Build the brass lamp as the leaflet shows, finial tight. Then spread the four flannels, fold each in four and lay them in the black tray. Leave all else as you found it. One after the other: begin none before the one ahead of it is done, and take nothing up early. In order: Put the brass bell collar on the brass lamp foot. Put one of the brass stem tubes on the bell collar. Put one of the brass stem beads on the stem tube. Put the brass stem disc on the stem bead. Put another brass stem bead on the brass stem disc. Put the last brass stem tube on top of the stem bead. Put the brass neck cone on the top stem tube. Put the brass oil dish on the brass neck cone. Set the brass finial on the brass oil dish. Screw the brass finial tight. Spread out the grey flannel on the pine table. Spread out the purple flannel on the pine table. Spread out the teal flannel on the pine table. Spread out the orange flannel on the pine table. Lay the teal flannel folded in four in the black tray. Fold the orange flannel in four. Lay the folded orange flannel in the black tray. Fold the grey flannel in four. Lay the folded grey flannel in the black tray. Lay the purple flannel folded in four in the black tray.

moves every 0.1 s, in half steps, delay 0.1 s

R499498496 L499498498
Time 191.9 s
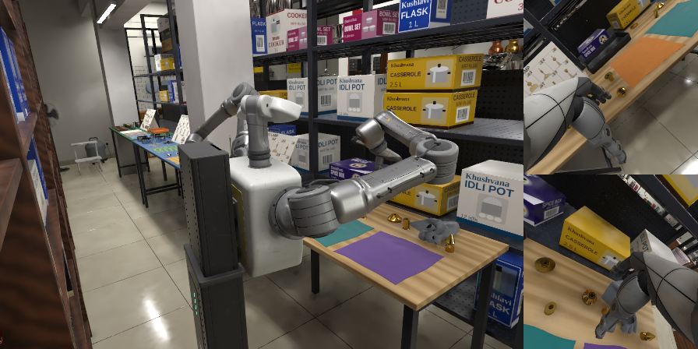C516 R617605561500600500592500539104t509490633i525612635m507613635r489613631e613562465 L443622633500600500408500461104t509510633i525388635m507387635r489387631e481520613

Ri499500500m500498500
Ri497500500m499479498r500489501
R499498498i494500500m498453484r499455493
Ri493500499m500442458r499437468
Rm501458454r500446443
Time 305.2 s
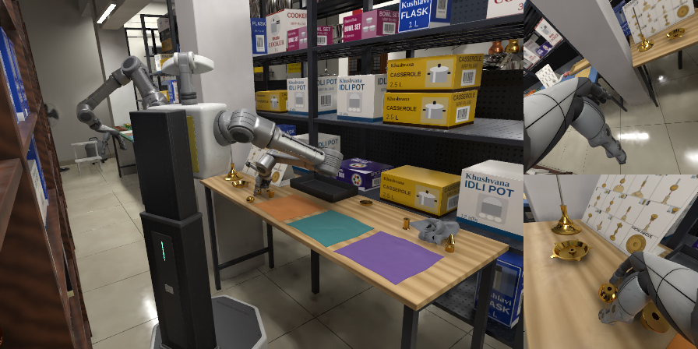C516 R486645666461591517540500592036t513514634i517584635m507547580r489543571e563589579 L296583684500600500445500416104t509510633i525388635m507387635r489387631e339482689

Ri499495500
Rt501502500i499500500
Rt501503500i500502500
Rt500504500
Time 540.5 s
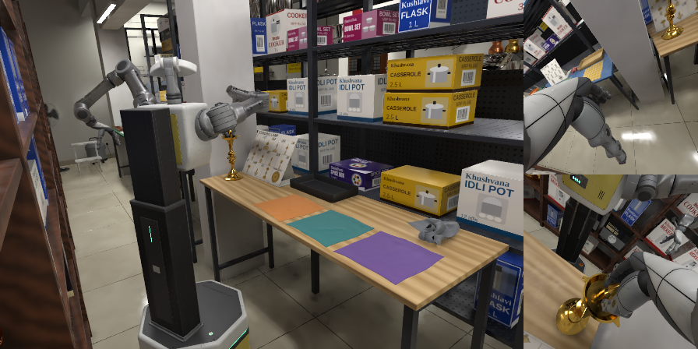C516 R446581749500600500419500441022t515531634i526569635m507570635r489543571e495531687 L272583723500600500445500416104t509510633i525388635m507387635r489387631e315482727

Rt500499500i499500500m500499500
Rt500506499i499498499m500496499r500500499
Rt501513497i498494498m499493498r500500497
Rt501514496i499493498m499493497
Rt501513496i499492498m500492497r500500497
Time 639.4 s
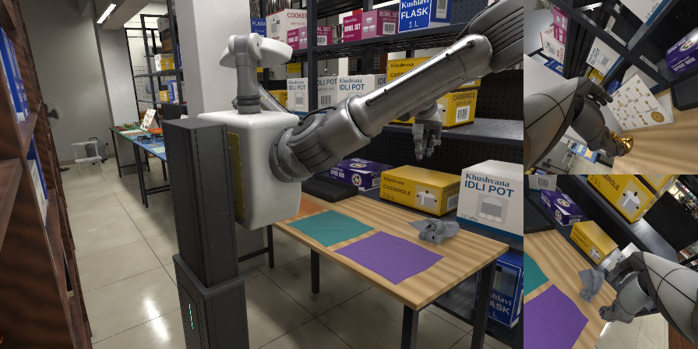C516 R621565501500600500568500573050t513518634i526584635m507583635r489543572e603489396 L495559646495585552453544424083t511498634i525399635m506399635r489399631e546571573

L589504491505518479500t502490500i500507500m500511500r500511500
L589504491506518478500t502489500i500510500m500511500r500511500e513536441
L589504491506518478500t502489500i500511500m500511500r500511500e494570451
L587508491505520479500t502490500i500511500m500510500r500510500e499550449
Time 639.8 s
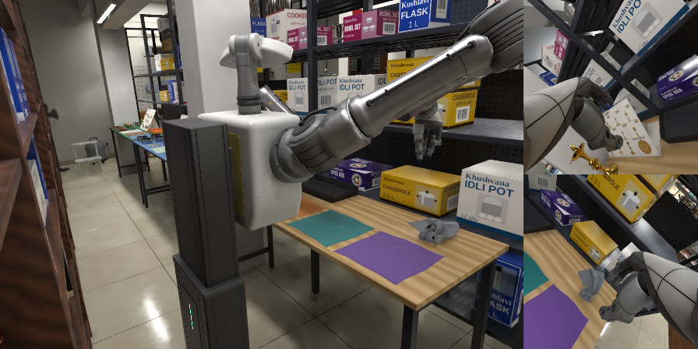C516 R621565501500600500568500573050t513518634i526584635m507583635r489543572e603489396 L516560644515582555450555432057t513485634i525410635m506413635r489413631e549578561

L588508493505520479500t500497500i500511500m500505500r500505500e509526441
L588506489505518479500t500498500i500505500m500504500r500504500e496542446
L587508485505518481500t500498500i500504500e478570455
L583510480504518483500t500493499m500503499e466580462
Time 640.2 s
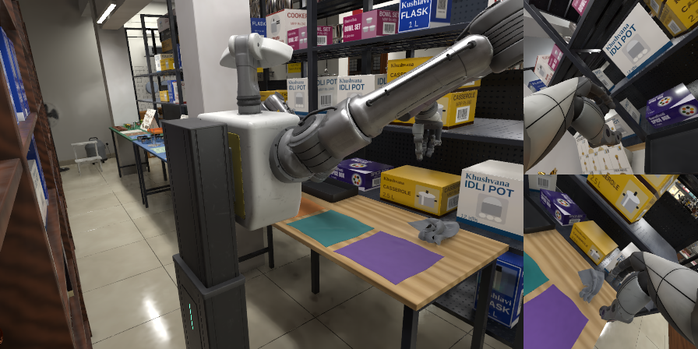C516 R622565501500600500568500573050t513518634i526584635m507583635r489543572e603489396 L537562641535577554450564441045t514480634i525419635m506420635r489419631e548588550

L578512475502518488500t500500501i500501500m500501500e459576467
L575514466501520491500t500499500i500501500e457572472
L572516459500520494500t500501500m500499500e454568475
L571520451497518499500m500499500e453564480
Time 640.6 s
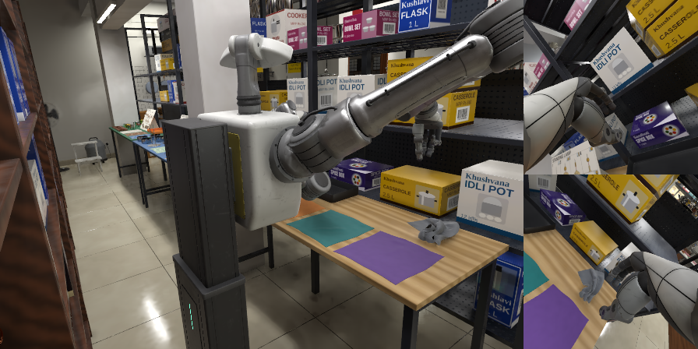C516 R621565501500600500568500573050t513518634i526584635m507583635r489543572e603489396 L555565634547574548447567449041t514478634i525421635m506421635r489420631e539603543

L569520445495518504500e452558487
L564520440494518507500e451552496
L564522438494518507500i500499500e451546502
L563524436494518507500e452544510
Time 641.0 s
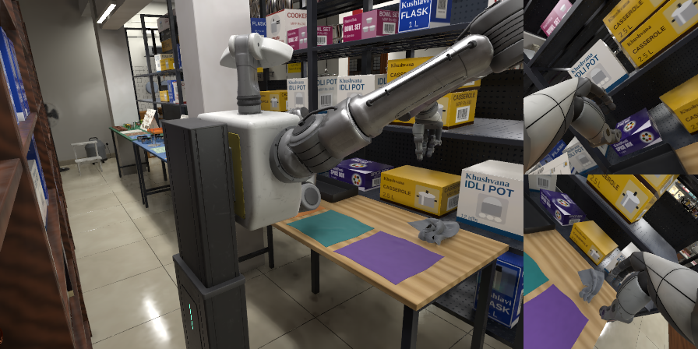C516 R622565501500600500568500573050t513518634i526584635m507583635r489543572e603489396 L570570620549578539437562453041t514478634i525421635m506420635r489420631e529615541

L563522436495518509500e452538521
L564522438495518509500e453530529
L562522439493518509500e455522539
L557524439493518509500e461516548
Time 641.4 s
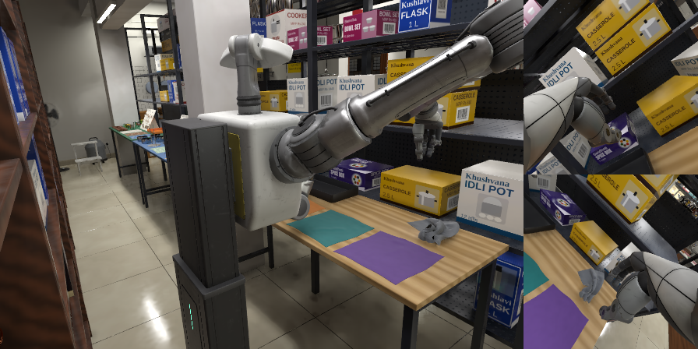C516 R622565501500600500568500573050t513518634i526584635m507583635r489543572e603489396 L585575606548583529428556459042t514478634i525420635m506420635r489420631e519621547

L555524437494518511500e467508552
L549524440493516514500e478498552
L545522439491516516500e488490550
L538524440492514518500e494484550
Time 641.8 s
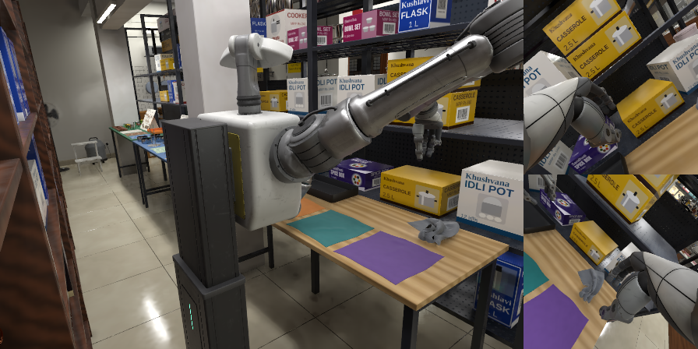C516 R622565501500600500568500573050t513518634i526584635m507583635r489543572e603489396 L597581591541589519418546466042t514478634i525420635m506420635r489420631e515621557

L531524443493512520500e500478549
L525524443492512523500e505472550
L520522443491512525500e511466549
L518524443491510527500e517462547
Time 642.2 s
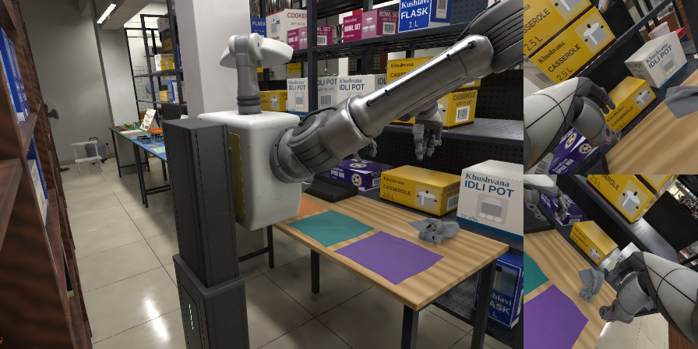C516 R622565501500600500568500573050t513518634i526584635m507583635r489543572e603489396 L603587578527596510409529471042t514478634i525420635m506420635r489420631e516616567

L518526441491510527500e520460544
L518524443491510527500e524456538
L517522446491510527500e526456528
L513518456491508521500e525470509
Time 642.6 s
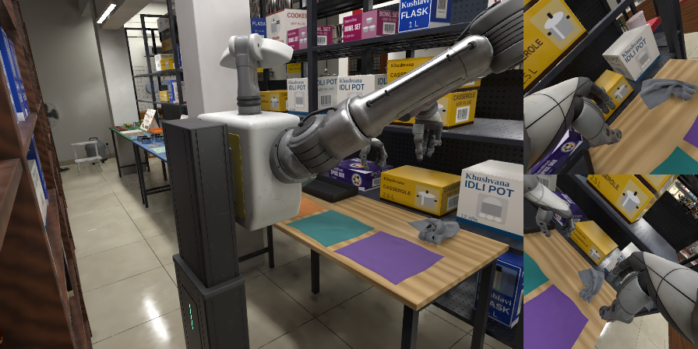C516 R622565501500600500568500573050t513518634i526584635m507583635r489543572e603489395 L607593564507600503403507477042t514478634i525420635m506420635r489420631e521607574

L508512471494506513500
L503504486498504507500
hold
hold
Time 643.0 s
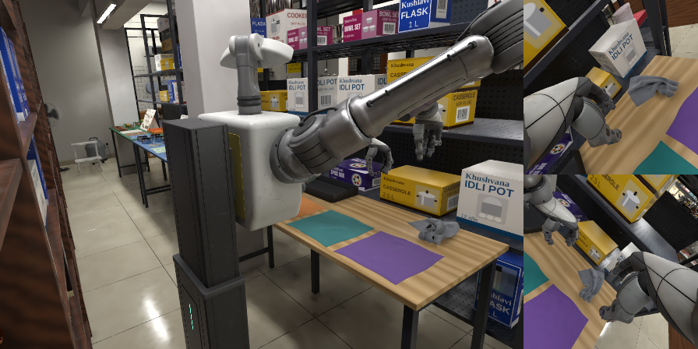C516 R622565501500600500568500573050t513518634i526584635m507583635r489543572e603489395 L608595560500600501402500480042t514478634i525420635m506420635r489420631e523605574

hold
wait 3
L496500501
hold
hold
